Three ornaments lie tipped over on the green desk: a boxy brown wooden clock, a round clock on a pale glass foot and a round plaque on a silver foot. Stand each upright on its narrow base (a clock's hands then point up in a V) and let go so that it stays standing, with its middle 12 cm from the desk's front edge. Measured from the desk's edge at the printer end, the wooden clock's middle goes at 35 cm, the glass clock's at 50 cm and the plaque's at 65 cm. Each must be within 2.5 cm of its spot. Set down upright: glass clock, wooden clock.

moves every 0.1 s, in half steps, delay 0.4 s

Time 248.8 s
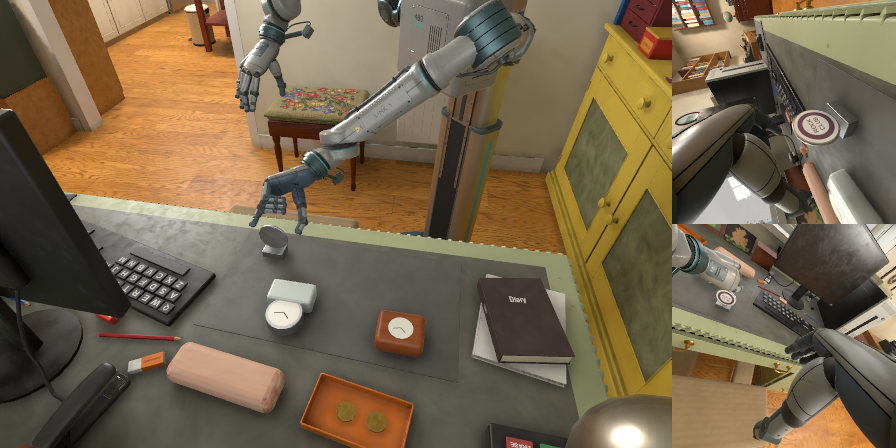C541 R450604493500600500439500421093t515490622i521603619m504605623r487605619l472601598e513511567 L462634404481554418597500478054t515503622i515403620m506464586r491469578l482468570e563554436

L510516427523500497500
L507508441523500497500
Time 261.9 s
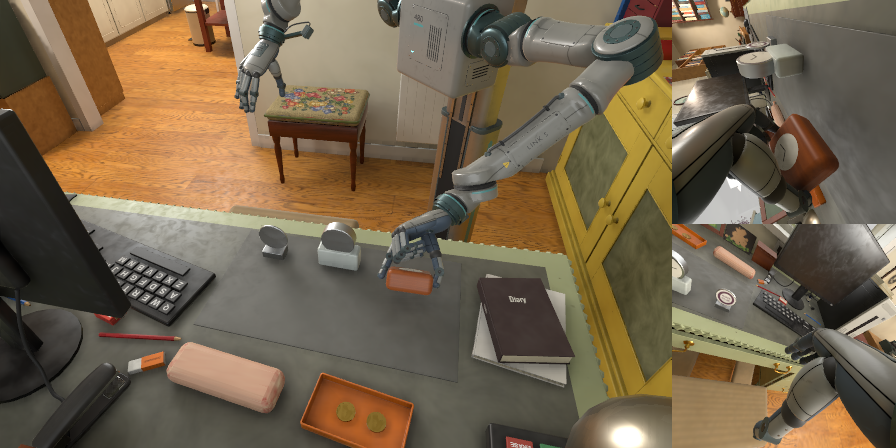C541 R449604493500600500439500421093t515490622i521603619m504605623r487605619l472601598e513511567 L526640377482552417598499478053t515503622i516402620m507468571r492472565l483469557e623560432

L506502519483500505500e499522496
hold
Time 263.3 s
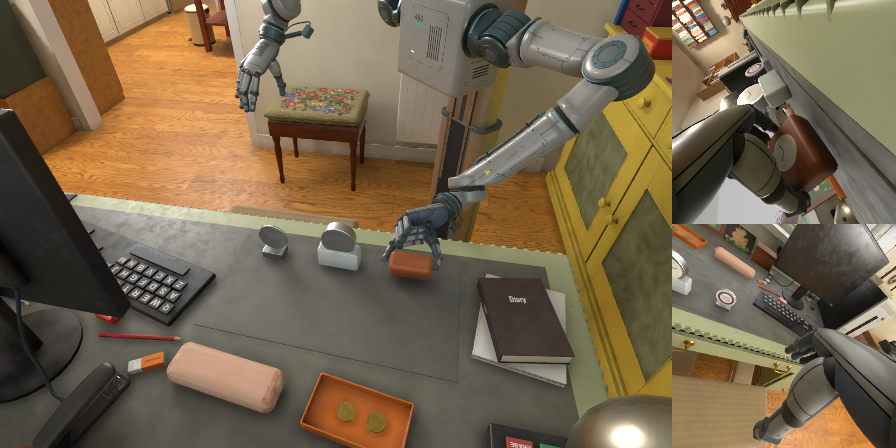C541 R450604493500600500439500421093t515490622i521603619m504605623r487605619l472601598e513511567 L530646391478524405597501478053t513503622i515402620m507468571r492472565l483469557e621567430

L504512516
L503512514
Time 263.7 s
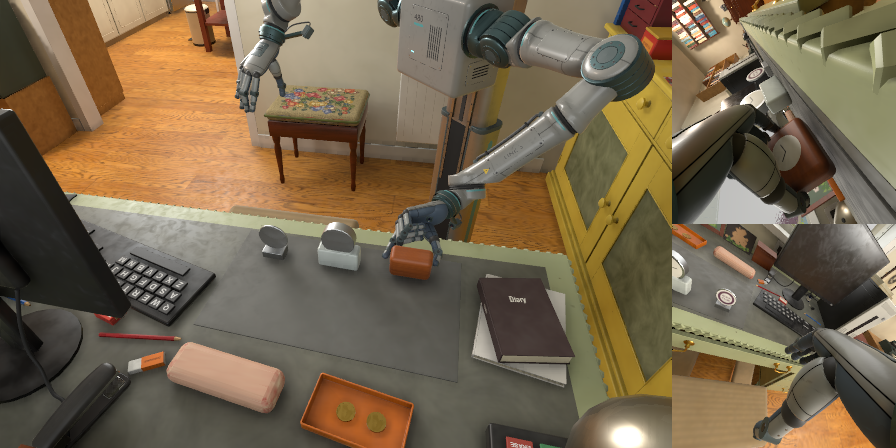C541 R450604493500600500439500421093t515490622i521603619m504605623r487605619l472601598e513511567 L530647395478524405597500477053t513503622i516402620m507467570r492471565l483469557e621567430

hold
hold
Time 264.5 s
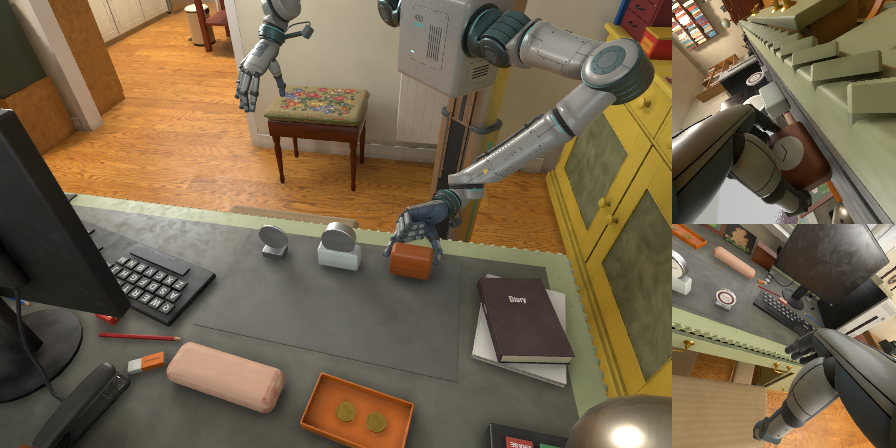C541 R450604493500600500439500421093t515490622i521603619m504605623r487605619l472601598e513511567 L531649397478524405597500477054t515503622i515402620m507467570r492471564l483469557e622569431

L504454522516500496500t501503500r499498509l500500509e444390511
L505440524517500495500m500497509l500499509e430368530
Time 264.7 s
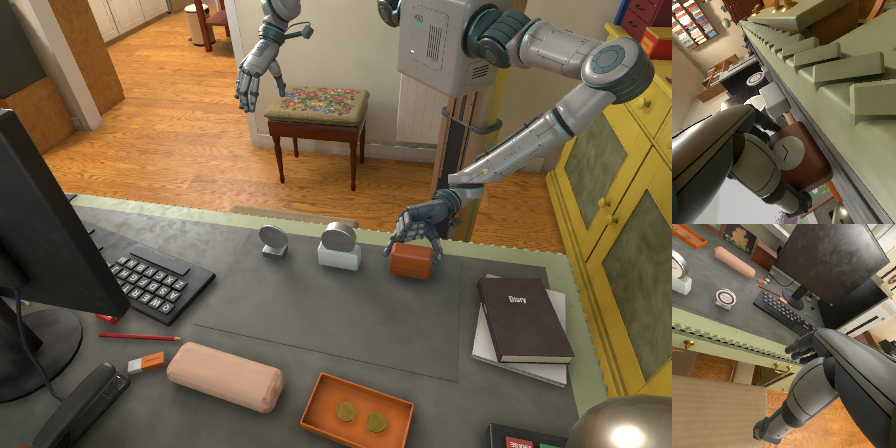C541 R450604493500600500439500421093t515490622i521603619m504605623r487605619l472601598e513511567 L531648397478525406597500477056t514505622i516400620m507467570r492471565l483469557e621568430

L503424518517500495500m499498507r499498506l500499507e425356555
L503412512518500497500i499500500m499498507l500499505e429356582
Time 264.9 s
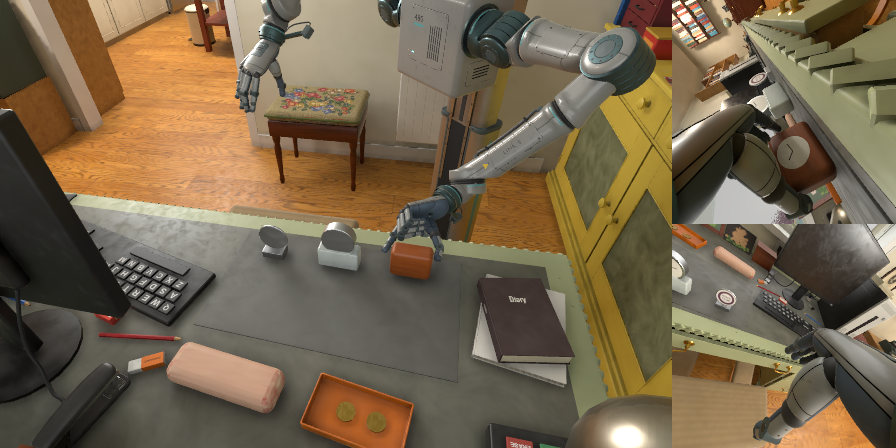C541 R450604493500600501439500421093t515490622i521603619m504605623r487605619l472601598e513511567 L532646399478528407597500477061t514508622i516397619m507467572r492471567l483469558e619564430

L503420507518498497500r500499502l500499502e446380592
L502436506516498496500m500500503r500500501l500499502e464412588
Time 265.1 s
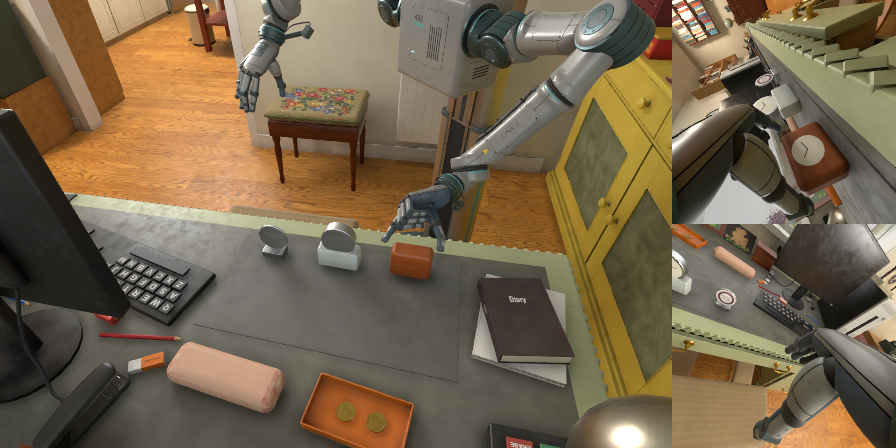C541 R450604493500600501439500421093t515490622i521603619m504605623r487605619l472601598e513511567 L532641402478535409597500477064t514510622i516396618m507466578r492470572l483470563e613552431

L501464502509498496500l500499502e481452555
Le492484518
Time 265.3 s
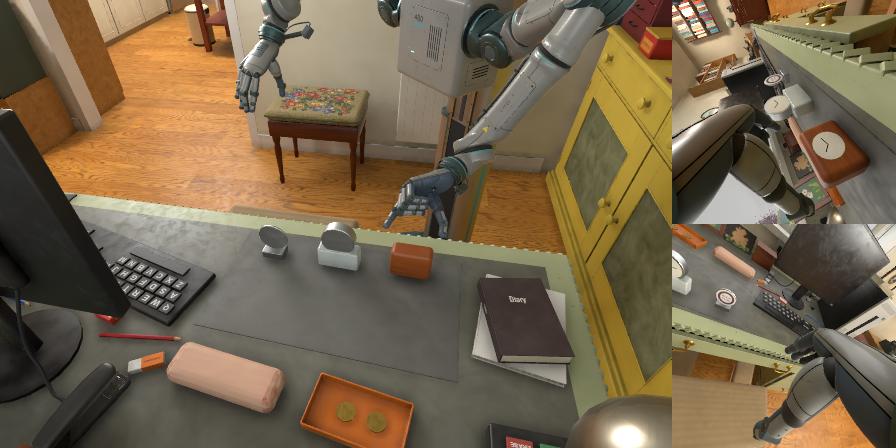C541 R450604493500600501439500421093t515490622i521603619m504605623r487605619l472601598e513511567 L532633404478541412597500476065t515510622i516396618m506464583r491469576l482469567e605536437

L499500498
hold
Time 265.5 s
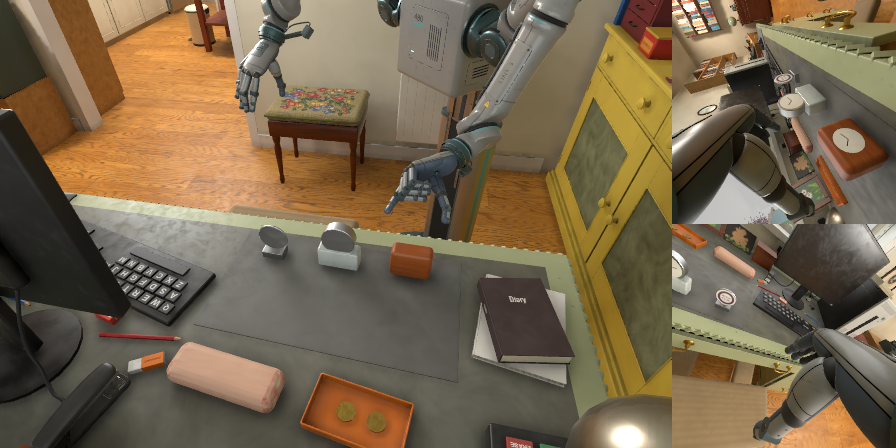C541 R450604493500600501439500421093t515490622i521603619m504605623r487605619l472601598e513511567 L533625405479547414597501477065t515510622i515396618m506464585r491469577l482468568e599523447

hold
hold
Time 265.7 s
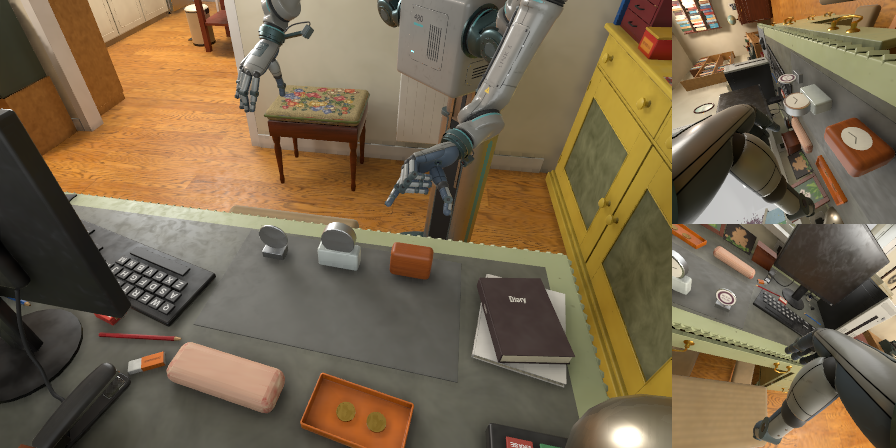C541 R450604493500600500439500421093t515490622i521603619m504605623r487605619l472601598e513511567 L533622405480550416597500477065t515510622i515396618m506464586r491469578l482468569e597517454

hold
hold
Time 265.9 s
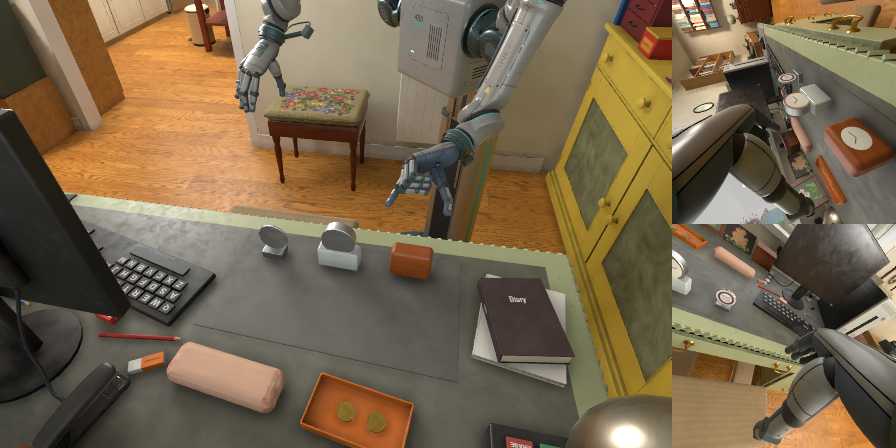C541 R450604493500600501439500421093t515490622i521603619m504605623r487605619l472601598e513511567 L533622405481550416597500478065t515510622i515396618m506464587r491469578l482468570e597517454

hold
hold
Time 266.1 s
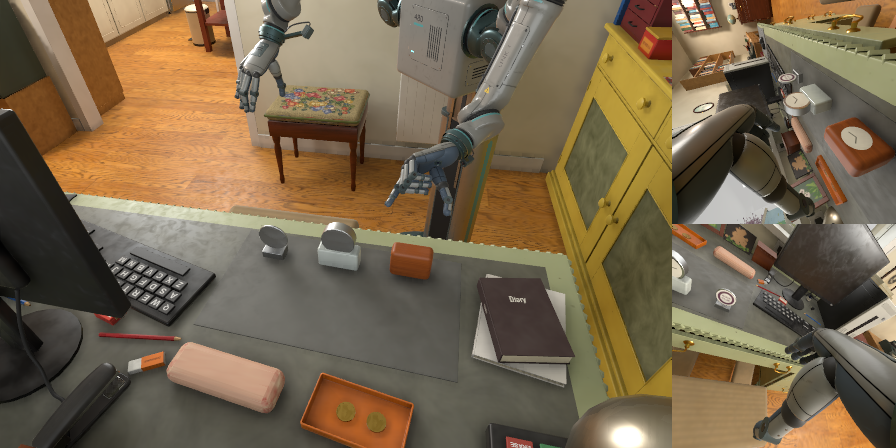C541 R450604493500600500439500421093t515490622i521603619m504605623r487605619l472601598e513511567 L533622405481550416597500478065t515510622i515396618m506464587r491469578l482468570e597517454

hold
hold
hold
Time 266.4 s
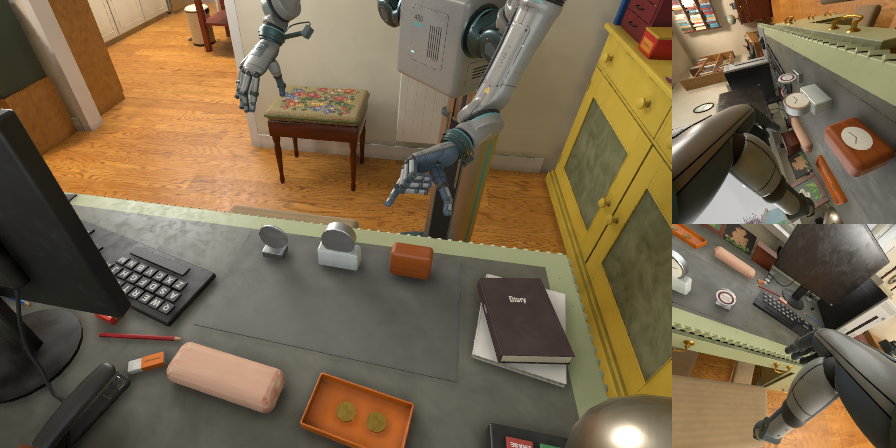C541 R450604493500600500439500421093t515490622i521603619m504605623r487605619l472601598e513511567 L533622405480550416597500478065t515510622i515396618m506464587r491469578l482468570e597517454

hold
hold
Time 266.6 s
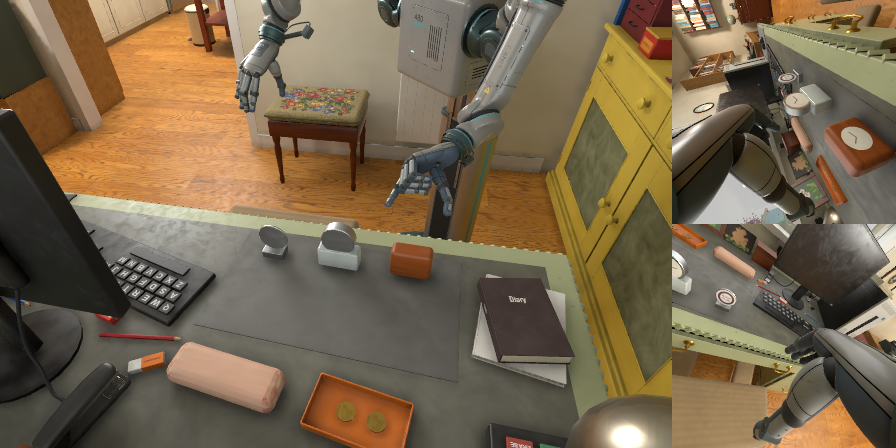C541 R450604493500600500439500421093t515490622i521603619m504605623r487605619l472601598e513511567 L533622405480550416597500478065t515510622i515396618m506464587r491469578l482468570e597517454

hold
hold
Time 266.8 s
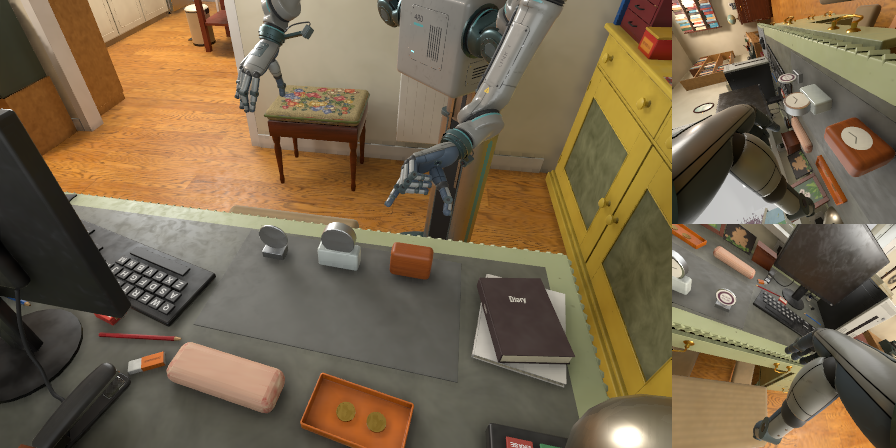C541 R450604493500600500439500421093t515490622i521603619m504605623r487605619l472601598e513511567 L533622405480550416597500477065t515510622i515396618m506464587r491469578l482468570e597517454

hold
hold
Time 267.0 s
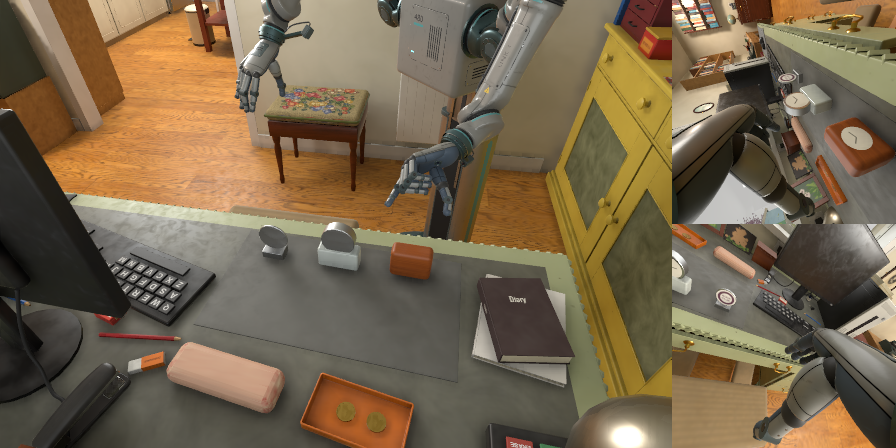C541 R450604493500600500439500421093t515490622i521603619m504605623r487605619l472601598e513511567 L533622405480550416597500477065t515510622i515396618m506464587r491469578l482468570e597517454

done
